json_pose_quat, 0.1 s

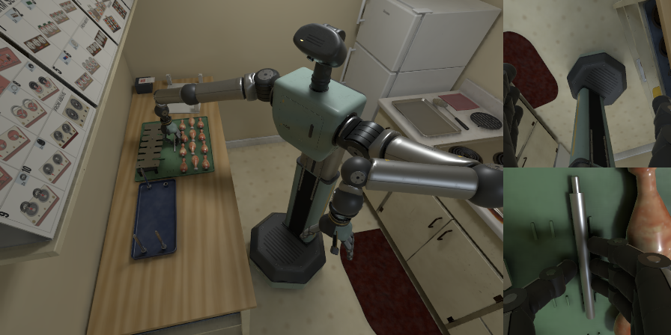R 335 -733 23, -8 5 -100, -85 52 9, 11, tips 0 -19 144, 23 9 146, 0 10 146, -23 10 146. L 354 341 331, 0 0 -100, 48 -88 0, 126, tips 0 76 145, 23 -74 147, 0 -74 147, -23 -74 147. Base. Camera 800 462 1106, -46 -49 -74, -74 67 1
{"right": {"position": [0.335, -0.733, 0.023], "rotation": [0.023, 0.488, -0.872, -0.041], "gripper": 0.011, "thumb": [0.000, -0.019, 0.144], "index": [0.023, 0.009, 0.146], "middle": [0.000, 0.010, 0.146], "ring": [-0.023, 0.010, 0.146]}, "left": {"position": [0.354, 0.341, 0.331], "rotation": [0.002, -0.969, -0.248, 0.001], "gripper": 0.126, "thumb": [0.000, 0.076, 0.145], "index": [0.023, -0.074, 0.147], "middle": [0.000, -0.074, 0.147], "ring": [-0.023, -0.074, 0.147]}, "base": [0.000, 0.000, 0.000]}

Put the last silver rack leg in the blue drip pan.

{"right": {"position": [0.337, -0.734, 0.020], "rotation": [0.029, 0.487, -0.871, -0.050], "gripper": 0.008, "thumb": [0.000, -0.017, 0.144], "middle": [0.000, 0.009, 0.146], "ring": [-0.023, 0.009, 0.145]}, "left": {"position": [0.354, 0.340, 0.332], "rotation": [0.003, -0.969, -0.249, 0.001]}}
